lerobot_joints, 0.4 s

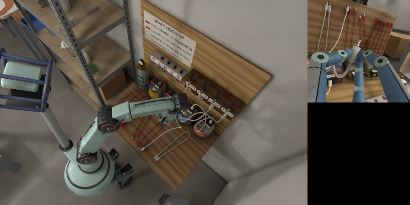R joints 38 17 63 17 109 -107, 385 -217 425, -11 33 -94, 34 90 27, 6, tips 0 -23 145, 6 1 147, -3 2 146. Torso joints 227. Base. Camera 4 -505 1444, 36 33 -87, 68 -74 0
{"j1.pos": 38.2, "j2.pos": 17.4, "j3.pos": 62.9, "j4.pos": 17.5, "j5.pos": 108.7, "j6.pos": -106.5, "grip.pos": 4, "thumb_x.pos": 0.0, "thumb_y.pos": -22.7, "thumb_z.pos": 144.7, "index_x.pos": 6.0, "index_y.pos": 0.9, "index_z.pos": 147.3, "middle_x.pos": -3.3, "middle_y.pos": 2.2, "middle_z.pos": 146.3, "t1.pos": 227.4, "forward.pos": 0.0, "left.pos": 0.0, "turn_left.pos": 0.0}

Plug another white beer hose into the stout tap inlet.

{"j1.pos": 45.4, "j2.pos": 17.3, "j3.pos": 60.7, "j4.pos": 35.8, "j5.pos": 108.6, "j6.pos": -78.9, "grip.pos": 27, "thumb_x.pos": 0.0, "thumb_y.pos": 5.0, "thumb_z.pos": 128.8, "index_x.pos": -33.0, "index_y.pos": -19.2, "index_z.pos": 107.3, "middle_x.pos": 32.4, "middle_y.pos": -18.2, "middle_z.pos": 108.3, "t1.pos": 227.4, "forward.pos": 0.0, "left.pos": 0.0, "turn_left.pos": 0.0}
